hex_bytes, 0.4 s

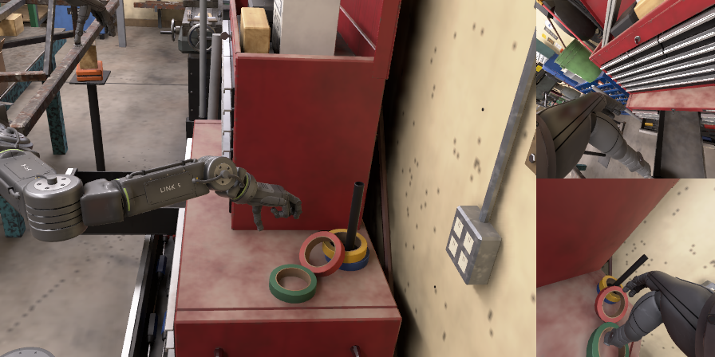R 56 660 976, 27 96 10, 91 -29 31, 67, tips 13 -1 104, 20 79 105, 5 79 105, -8 34 55, -18 33 50. L -409 388 1350, 0 100 0, -65 0 -76, 81, tips 13 10 103, 18 -89 104, 3 -90 105, -11 -90 102, -24 -88 86. Camera 955, 3 50 87, 100 -5 0

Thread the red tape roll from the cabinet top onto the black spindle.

7F485891A6878AAA7E98E8028B280280076C80180076F8018008008008008008007FF800800800800800000800800800800800800800800800800800800800800800
